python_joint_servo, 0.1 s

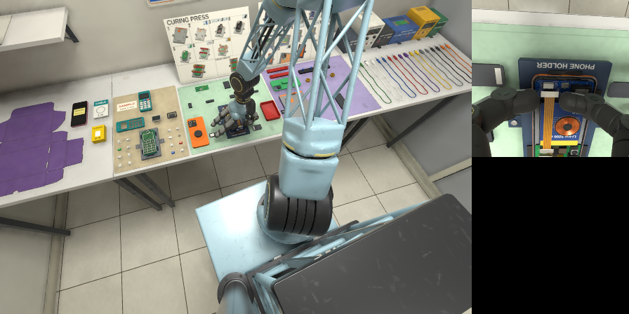R joints 30 35 23 132 -34 19 -61, 525 -70 26, 0 4 -100, 13 99 4, 21, tips 0 -24 157, 30 120 161, 0 20 159, -30 123 158. Torso joints 501. Base. Camera -1 178 831, 42 -18 -89, -39 -92 0
arm.servo_j([0.519, 0.611, 0.395, 2.298, -0.591, 0.328, -1.066])
arm.gripper.move(0.021)
arm.move_thumb(0.000, -0.024, 0.157)
arm.move_index(0.030, 0.120, 0.161)
arm.move_middle(0.000, 0.020, 0.159)
arm.move_ring(-0.030, 0.123, 0.158)
torso.move(0.501)
base.move(0.000, 0.000, 0.000)

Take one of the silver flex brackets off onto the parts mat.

arm.servo_j([0.516, 0.614, 0.391, 2.298, -0.594, 0.324, -1.064])
arm.gripper.move(0.018)
arm.move_thumb(0.000, -0.023, 0.157)
arm.move_index(0.030, 0.124, 0.157)
arm.move_middle(0.000, 0.018, 0.159)
arm.move_ring(-0.030, 0.124, 0.158)
